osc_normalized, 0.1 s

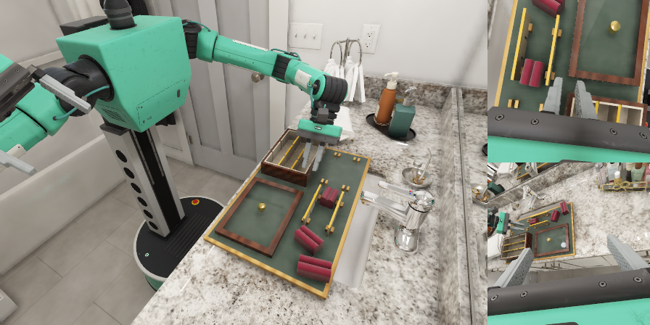R 403 -437 404, 71 27 -65, 9 -95 -31, 110. L 670 -3 111, 0 -50 -87, -100 0 0, 20. Base. Camera 822 -574 599, -43 65 -63, 86 50 -7

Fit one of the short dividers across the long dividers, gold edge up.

[0.000, 0.000, 0.000, 0.000, 0.000, 0.000, -1.00, 0.051, -0.092, -0.001, -0.106, -0.006, -0.001, 0.64, 0.000, 0.000, 0.000]
